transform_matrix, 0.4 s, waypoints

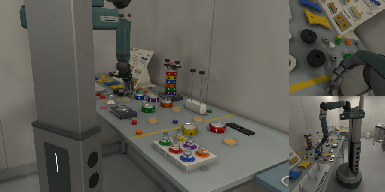R 522 126 18, 0 8 -100, 99 12 1, 11, tips 16 35 124, 23 60 125, 6 62 125. Base. Camera -742 -731 444, 83 48 -27, 51 -86 1
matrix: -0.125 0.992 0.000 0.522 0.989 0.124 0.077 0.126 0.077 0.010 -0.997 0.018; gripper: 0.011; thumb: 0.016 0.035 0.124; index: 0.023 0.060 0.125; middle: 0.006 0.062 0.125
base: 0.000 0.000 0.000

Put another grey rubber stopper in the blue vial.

matrix: -0.072 0.997 0.008 0.506 0.995 0.071 0.077 0.098 0.076 0.013 -0.997 0.090; gripper: 0.000; thumb: 0.015 0.042 0.122; index: 0.023 0.059 0.124; middle: 0.006 0.056 0.123
